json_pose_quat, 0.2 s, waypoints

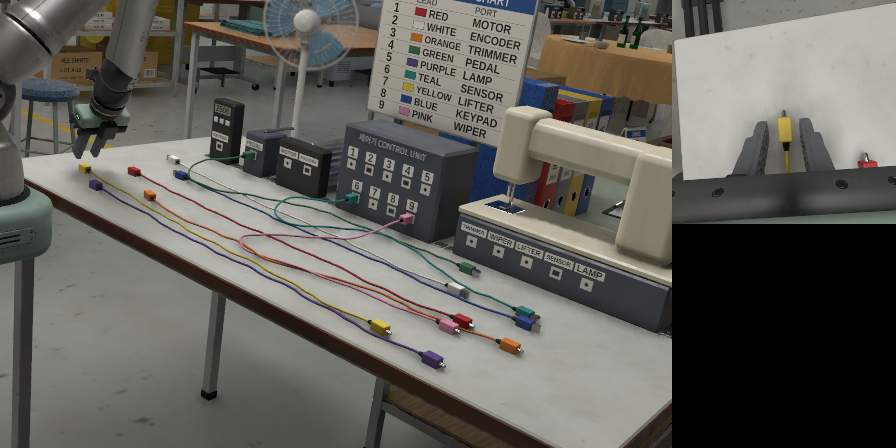R 451 298 848, 3 49 -87, 100 -7 0, 30. Base. Camera -611 -1223 1364, 75 58 -32, 64 -75 14
{"arm": {"position": [0.451, 0.298, 0.848], "rotation": [0.175, -0.707, -0.659, -0.187], "gripper": 0.030}, "base": [0.000, 0.000, 0.000]}

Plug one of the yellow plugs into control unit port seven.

{"arm": {"position": [0.451, 0.297, 0.817], "rotation": [0.175, -0.707, -0.659, -0.188], "gripper": 0.025}}
